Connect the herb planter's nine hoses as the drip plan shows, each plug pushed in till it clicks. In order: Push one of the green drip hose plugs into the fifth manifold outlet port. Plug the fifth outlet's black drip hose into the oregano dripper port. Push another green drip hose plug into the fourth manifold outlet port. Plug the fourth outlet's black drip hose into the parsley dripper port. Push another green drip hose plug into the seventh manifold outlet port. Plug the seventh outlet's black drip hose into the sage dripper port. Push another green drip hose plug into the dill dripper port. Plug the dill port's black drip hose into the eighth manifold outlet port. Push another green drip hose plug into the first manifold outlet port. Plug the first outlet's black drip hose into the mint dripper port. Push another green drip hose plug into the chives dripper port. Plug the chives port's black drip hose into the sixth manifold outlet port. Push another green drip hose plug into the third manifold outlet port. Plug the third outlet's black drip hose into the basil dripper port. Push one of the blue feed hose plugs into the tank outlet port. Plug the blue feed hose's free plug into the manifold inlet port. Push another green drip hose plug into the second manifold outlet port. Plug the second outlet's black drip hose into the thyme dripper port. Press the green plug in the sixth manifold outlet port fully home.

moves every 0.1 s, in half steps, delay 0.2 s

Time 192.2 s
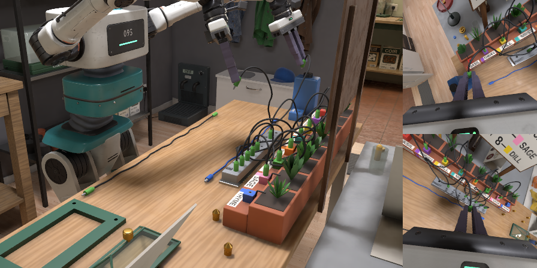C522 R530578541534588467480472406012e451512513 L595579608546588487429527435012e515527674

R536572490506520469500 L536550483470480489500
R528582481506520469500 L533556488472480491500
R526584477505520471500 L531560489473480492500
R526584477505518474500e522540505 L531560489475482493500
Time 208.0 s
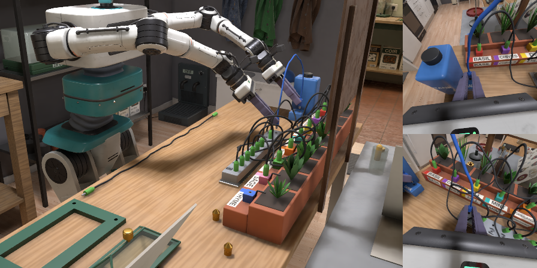C522 R566619565571570488484500401012e468544525 L598619621565569470458500409012e509552697

hold
R500510500502502501500 L502506501499498502500
R501518498 L503514502
R502520501 L502518501
R502520501 L500518503
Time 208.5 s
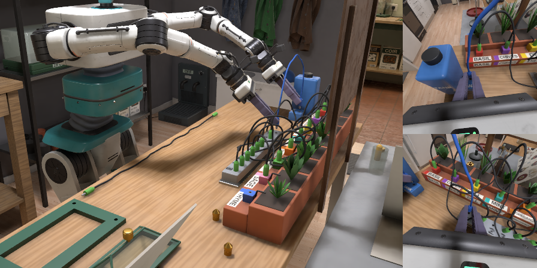C522 R566619565570570488483500401012e468544525 L598619621565570470458500409012e509552697

R500522500 L499522502502500501500
R498528499500500503500 L500528500502500504500
R497538500502500507500 L500536500502500507500
R497542500503500510500 L499544502
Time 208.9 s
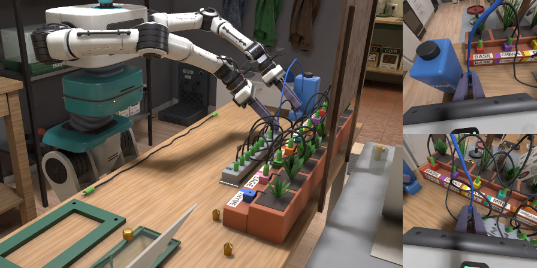C522 R566623565571570488483500402012e469548526 L599623621565570470459500409012e509553696

R497542500 L499542502504500508500
hold
hold
hold
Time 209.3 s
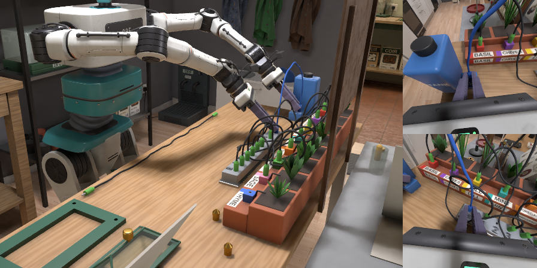C522 R566625565570570488483500402012e469550526 L599626621565570470459499409012e510554695

hold
R500518500502500504500 L499516502502500504500
R500504500500500500510 L500504500500500500510
R500502500500500500508 L500500500499500502508
R500500500
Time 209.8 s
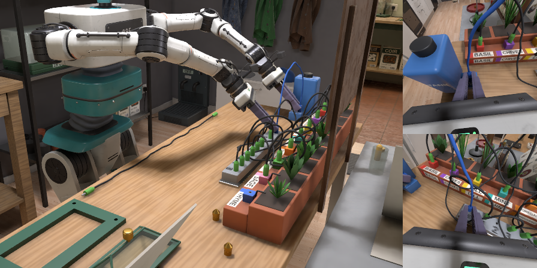C522 R566625565570570488483501401012e469550525 L599626621565570470459500409012e510554695

hold
hold
R494494501 L496494502
R490488503 L492488504
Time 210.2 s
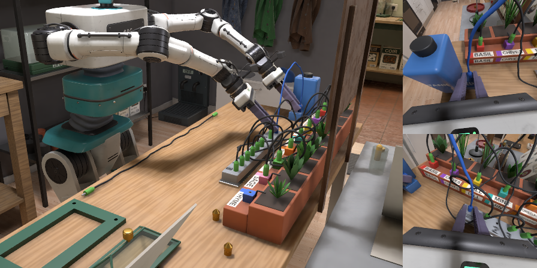C522 R566626565570570488483500402020e469549525 L599626621564570470459499409020e510554696

R492490501 L492490504
hold
hold
hold
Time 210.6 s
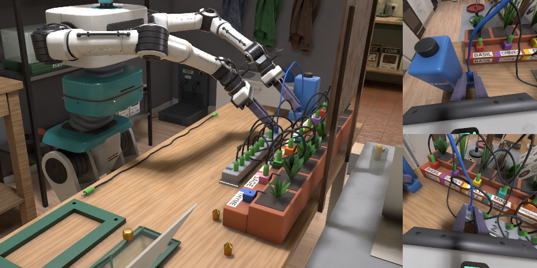C522 R565624566570570488483500401020e469548524 L597624622564570470459499409020e509553697

R483480505e495474496 L485480506
R467458507 L469458514
R455442508 L458442521
R453438508500500503500e493474487 L455436521e465482538
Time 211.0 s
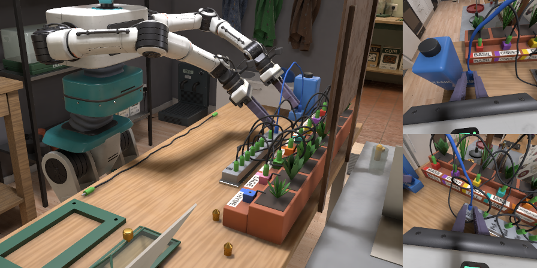C522 R562621566570570488483501401020e468546524 L595621623564571470459499409020e508553699

R457432507499498504500e481444485 L460432519504504501500
R462424506497496508500 L466426514509506502500
R473414505494494511500 L474416510513508506500
R482412506492490517500 L481410505518512506500
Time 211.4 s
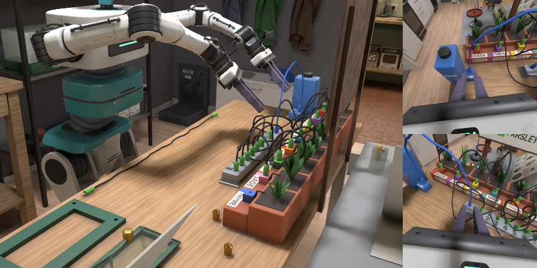C522 R553606568569571488484500401020e465535519 L586606627564571470457501410020e500550707

R489404504492490519500 L487404500521516506500
R489400504492488519500e485458516 L489400501522516507500
R489402504491488521500e487460523 L489402501522516507500
R486408499490488520500e490468525 L487408500522518507500
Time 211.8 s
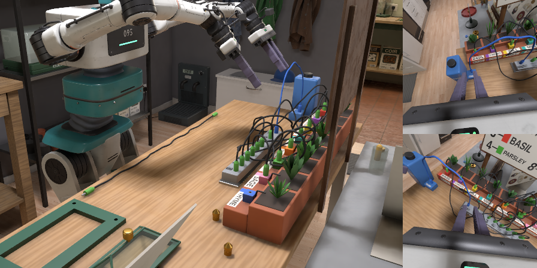C522 R549586569561578489491493401020e460524519 L582586628558577474448511415020e499545707

R473428486490488520500e487474510 L481428498522518507500
R455452473491486521500e483478489 L470452496522516507500
R439478455491486521500e477482464 L459476493523516506500
R423498442490488520500e470486448 L453496491523518506500
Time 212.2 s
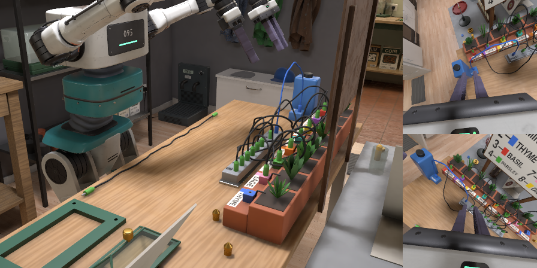C522 R543568567549586488503485401020e458516523 L578568628550584480436521426020e503536700

R417508437488488521500e466494440 L449510490524518509500
R414512435490486523500e463496440 L449512490524518509500
R414514432490488523500e462496442 L449512490525518507500
R414512432490488523500e461500446 L446512491525518507500
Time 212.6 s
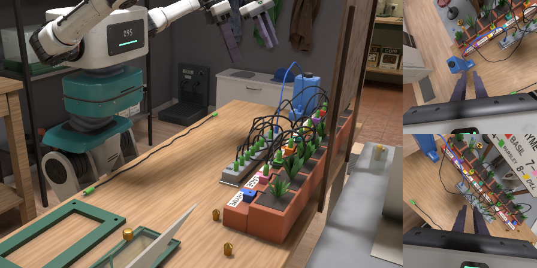C522 R527567555537592486516479404020e451513512 L567567626543589489426529440020e504531697

R412512434489488524500e460502451 L446510491524518509500
R412512434489488524500e459504452 L448510492524518509500
R412512434489488524500e456504453 L448510492522518507500
R411512432491486524500e455506454 L448512492522518507500
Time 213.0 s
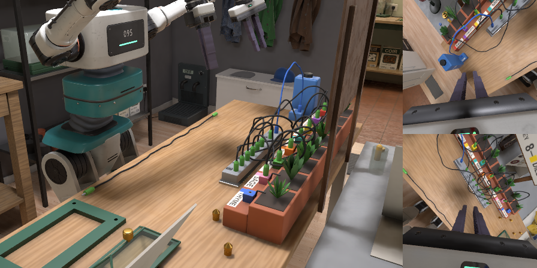C522 R508569540523595482530475408020e442513499 L556570624538593501417534457020e505527692

R412512431490486523500e453508456 L448512492524518509500
R414512432489488524500e451506462 L449510490524518509500
R414510432489488524500e444494471 L449510490524518509500
R414510432489488524500e433484478 L448508492524518509500
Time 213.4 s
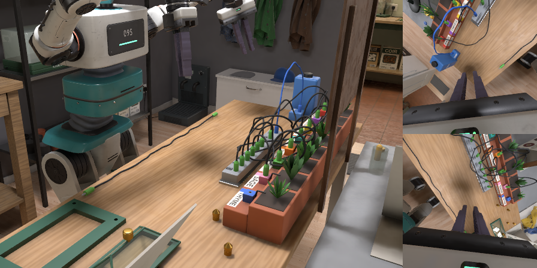C522 R488572525510597476544474414020e431514488 L544572622534593512410536475020e507523687

R412510431490488523500e431484481 L448508492524518509500e497464462
R414510432490488523500e430482486 L448510492524518509500e489454459
R417512434490488523500e432480492 L451512492524518509500e489456456
R422520441490486523500e445498489 L453520491522518507500e490462454
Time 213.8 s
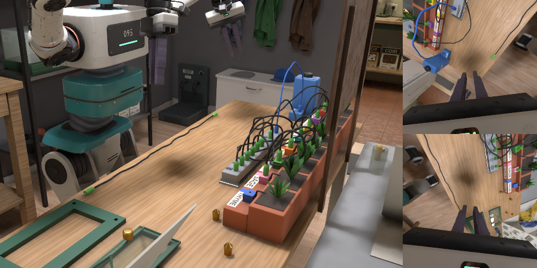C522 R470574510496595469556476421020e417512482 L533574620531592525406533495020e508517679

R433536450488486521500e466516481 L459538493522518507500e494470452
R445554457488488521500e488526480 L465556496522518507500e505488448
R458574467491490521500e508528483 L475572496522516507500e519508444
R466586476491488521500 L480586497519516508500e527522440
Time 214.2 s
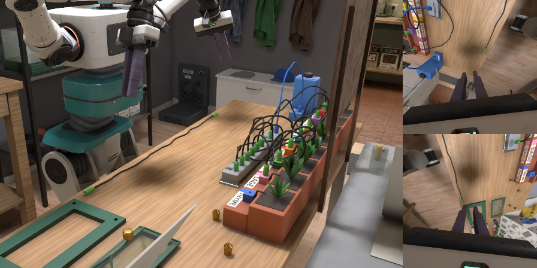C522 R452582496484590460569481430020e404514478 L522582618530587538405526516020e506509666

R470590479490488520500 L480592497519516508500e528530435
R470590479491488518500 L481590498521516506500e527536430
R470590479491488518500e540544488 L481588498521516506500e524540427
R472588481491488518500e544548489 L480588497519516508500e521548428
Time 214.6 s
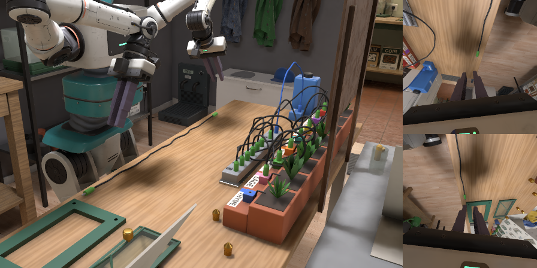C522 R445601491474583451577487437020e411520475 L518602618531582549406517531020e512515651

R474582485492488519500 L481582498519516508500e522560433
R477574484494488518500 L483574499518516506500
R480562487493490515500 L487564500516514505500
R481552488493492512500 L488552499515512504500
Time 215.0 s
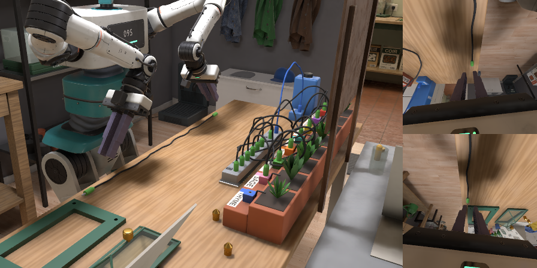C522 R439620487467575443584495445020e421530474 L514620618533575557410507544020e517527635

R488536493495494509500 L491536498510510503500
R492520497499496504500 L496520499505506504500
R498508499 L499508502
L499504502500500500500
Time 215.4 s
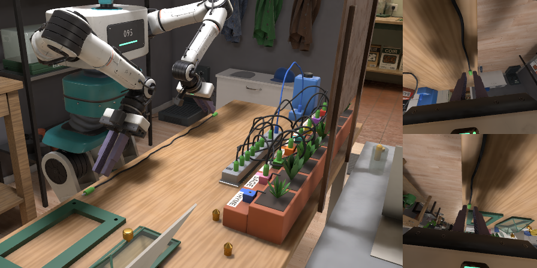C522 R436628485464571439586499449020e427535475 L512628617536571561414501550020e517534628

R500500500500500500500
hold
hold
R491506488 L509502512
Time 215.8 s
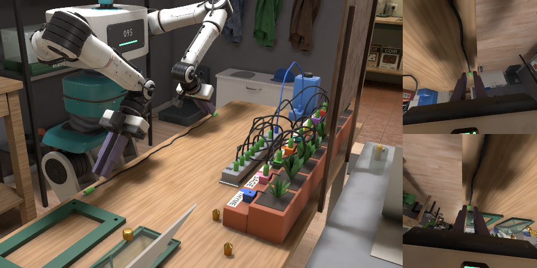C522 R436628485465571439586500450020e427536475 L512629617536571561414500550020e517535627

R483512476500500503500 L516506525500498500500
R482514471 L518510529
R485514473e470514484 L518514529
R486518476e466526481 L515518527
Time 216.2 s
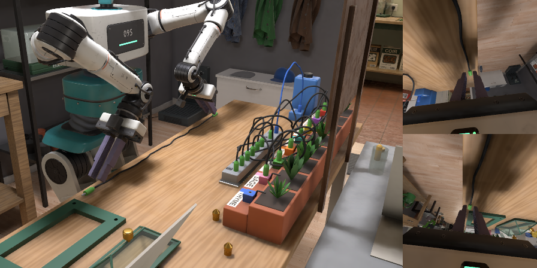C522 R434630482464571439586501450020e425537474 L514630621535571561413500550020e518535630

R486520479e474526485 L511520521
R493514487e483518489 L507516513
R498508493e488516493 L505510507
R500504497e494506495
